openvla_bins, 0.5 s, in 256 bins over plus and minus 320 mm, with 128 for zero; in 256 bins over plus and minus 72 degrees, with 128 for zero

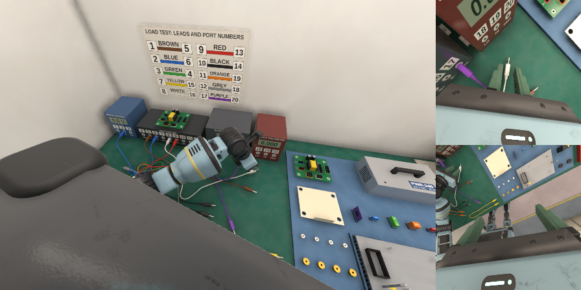R 340 -2 170, 0 68 73, 89 34 -32, 110. L 144 81 689, 47 46 76, 34 70 -63, 24. Base. Head 28 47. Camera 616, 0 -68 -73

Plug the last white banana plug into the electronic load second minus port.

128 128 128 128 128 128 255 128 133 133 128 127 127 55 128 128 128 128 128
